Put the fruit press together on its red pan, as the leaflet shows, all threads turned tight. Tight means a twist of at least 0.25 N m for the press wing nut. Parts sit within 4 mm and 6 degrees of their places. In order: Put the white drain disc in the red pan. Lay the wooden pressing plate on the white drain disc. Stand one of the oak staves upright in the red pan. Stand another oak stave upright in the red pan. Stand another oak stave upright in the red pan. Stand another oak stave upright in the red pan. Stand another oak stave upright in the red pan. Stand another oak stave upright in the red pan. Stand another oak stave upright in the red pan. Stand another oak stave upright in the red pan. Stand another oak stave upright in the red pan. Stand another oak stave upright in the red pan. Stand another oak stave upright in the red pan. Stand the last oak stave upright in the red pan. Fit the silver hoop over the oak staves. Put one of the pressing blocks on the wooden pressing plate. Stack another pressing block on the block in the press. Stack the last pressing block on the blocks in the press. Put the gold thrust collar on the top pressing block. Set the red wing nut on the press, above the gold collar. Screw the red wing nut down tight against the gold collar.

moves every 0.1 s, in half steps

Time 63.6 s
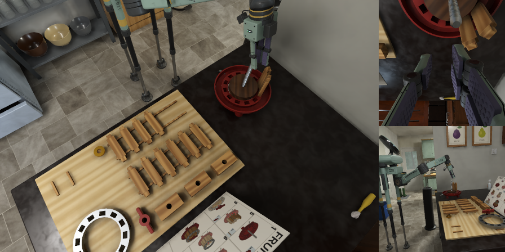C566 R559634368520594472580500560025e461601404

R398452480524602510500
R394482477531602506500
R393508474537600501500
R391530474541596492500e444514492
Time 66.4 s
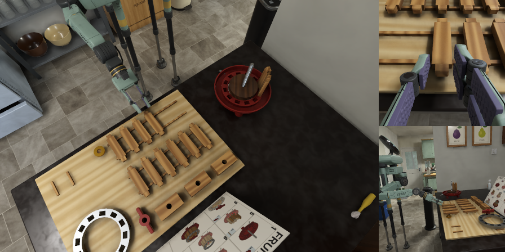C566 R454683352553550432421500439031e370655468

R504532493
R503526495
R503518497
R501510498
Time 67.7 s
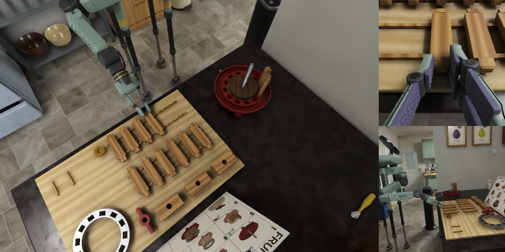C566 R455688351552550431420500439019e371659468

hold
hold
R502474501500498500500
R504448499501494502500
R519436492508476510500e501448455
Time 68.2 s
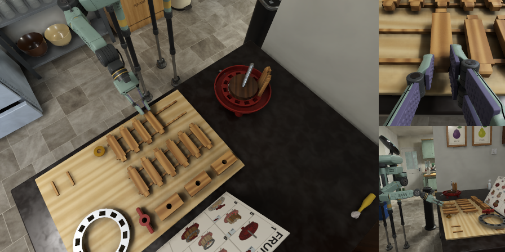C566 R455683351553551432421500438019e370656466

R535438486516456517500e514450423
R553440481521438524500e534448385
R568438478519428530500
R580438477516422533500
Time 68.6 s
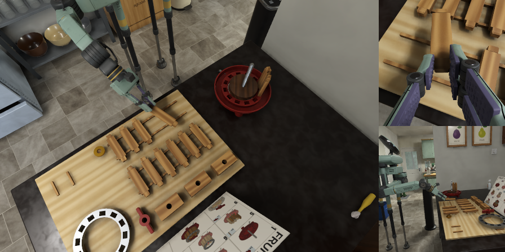C566 R462673348564565458446499416019e376644445

R589440476513422537500
R597442478506422539500
R604444480502422542500
R612450484496422540500e671410391
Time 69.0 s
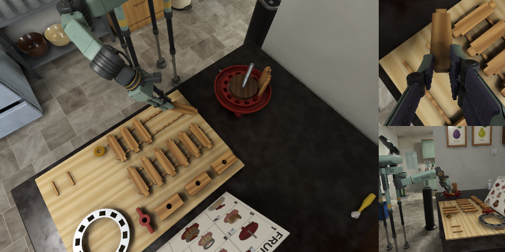C566 R481660344556583499498500400019e402627415

R615454488490422539500e678418418
R615460495482424537500e674432444
R618466500478424536500
R622470507473424532500
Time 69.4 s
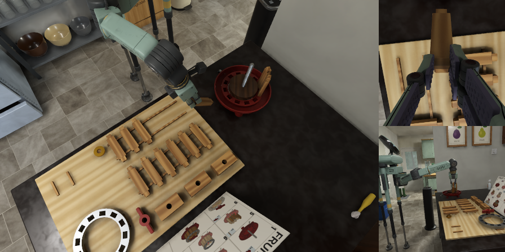C566 R507650342524596516557499418019e438613402

R623474513470424529500
R619480519464422526500
R616484524462422519500
R614490532459422514500
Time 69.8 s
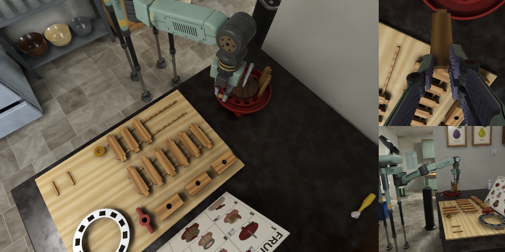C566 R532645346501600501592499461019e464606402

R611492535459422508500
R602494537460424502500e511494505
R595496539462424496500
R585500539465428493500
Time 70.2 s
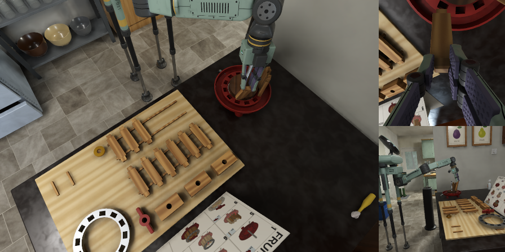C566 R553644354505596473599499515019e469604404

R573500536468432490500
R559504534472440487500
R541508533479450486500
R521510522488468489500
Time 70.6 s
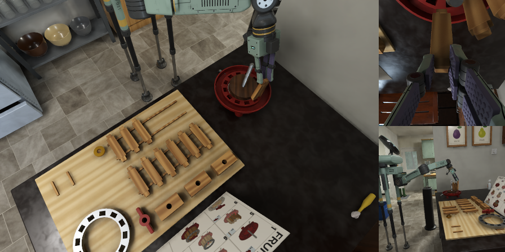C566 R566644361526588461584500555019e463605403

R508506510495486495500
hold
R498500499500500500500
hold
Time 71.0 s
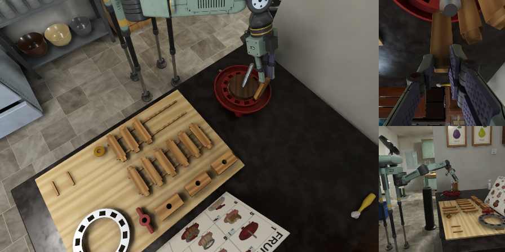C566 R567645362531587461580499560019e460606402

R499504502
R502512507
R504520509
R504524507
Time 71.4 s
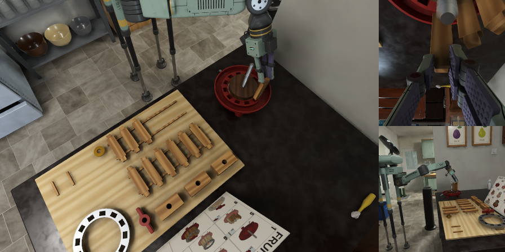C566 R567647364531587461580499560019e460607402

R503522505
R501520502
R500518500
R500520500
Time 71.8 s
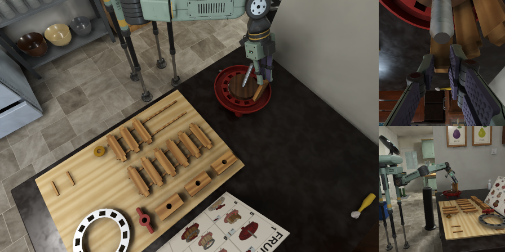C566 R568652364531587461580499560019e460609401

R500518500
R500518500
R500512500
hold
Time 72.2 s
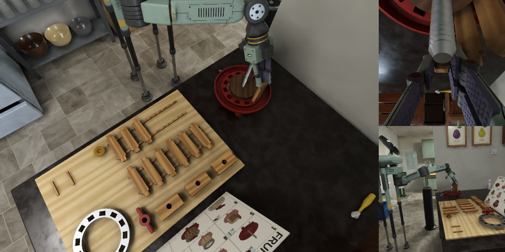C566 R568655364531587461580499560019e460610401

hold
R500502500500500500510
R500502500500500500506
hold
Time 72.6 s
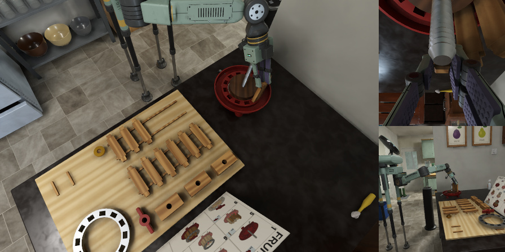C566 R568655364531586460580499560021e460610401

hold
hold
hold
R492480498503506503500
R479464494509516504500
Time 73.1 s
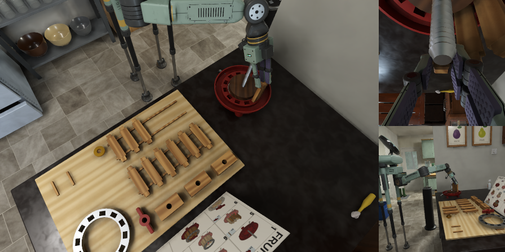C566 R567654364530587461581499559025e460610401

R443472487520544509500
R409498478535570515500
R385516472545586516500
R381520473547588510500
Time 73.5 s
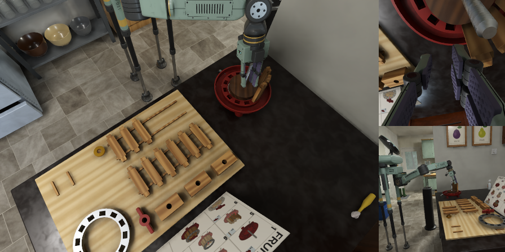C566 R551652360508596473598497521025e460606402

R377522472548588504500
R376520470549590496500
R376522470547588487500
R375522474544586481500
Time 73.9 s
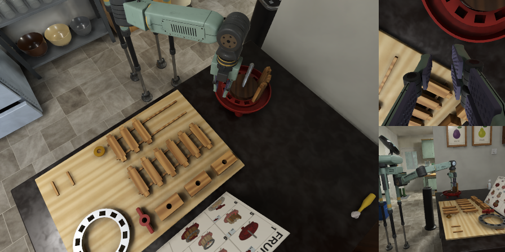C566 R530655356502600500594498466025e449611401

R376522476540584475500
R378522477534584472500
R379522479527582466500
R379522481522580462500
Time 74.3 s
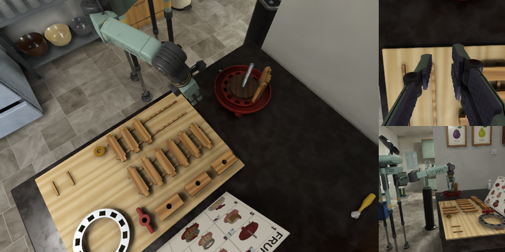C566 R502660350531593518552499415025e422620405

R378522483517580459500
R374524484512584455500
R377524487504584453500
R377524487498584454500
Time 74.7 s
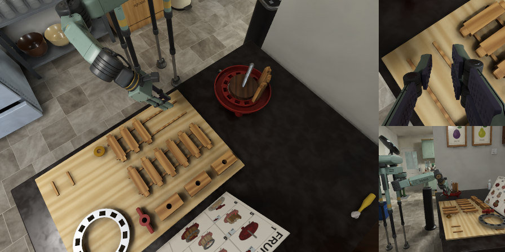C566 R480665347560580501503499400025e391635425

R379526489491584454500
R375530488482588456500
R383532490475586460500
R391538490474580464500
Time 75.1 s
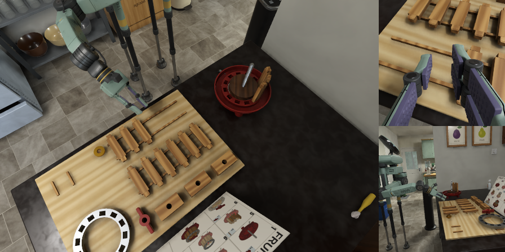C566 R452671345566553447438499422025e372653457

R431544496481552477500
R469550498490524489500
R492538498
hold
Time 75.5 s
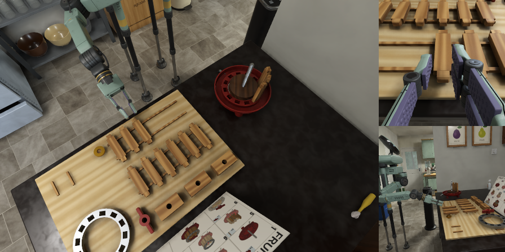C566 R442679344556541428421501439025e371661471

R498502499499500502500
R500500500
hold
R500502500500500500506
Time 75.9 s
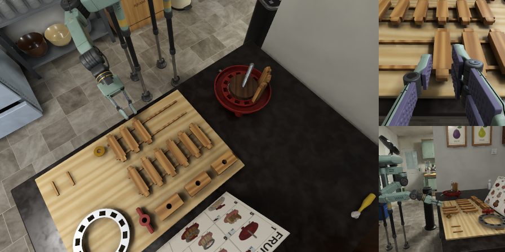C566 R442680344556541428421500439025e371661471

R501512498
R501524496
R504532493
R504534493
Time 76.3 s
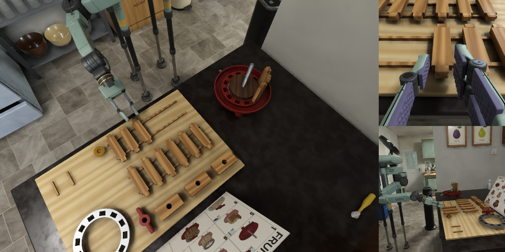C566 R443684343556541428421500439031e371663470

R504526493
R503518497
R502510499
hold
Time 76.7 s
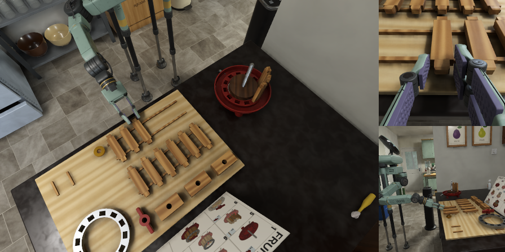C566 R443688343556541428421500439031e372666470

hold
hold
R500500500500500500469
hold
hold
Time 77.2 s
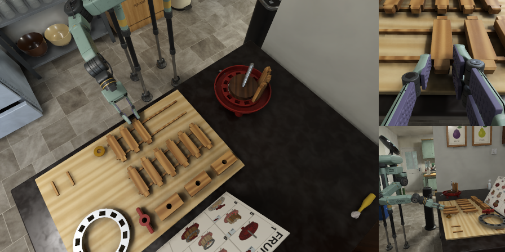C566 R443688342556541428421500439024e372666469

hold
hold
hold
hold
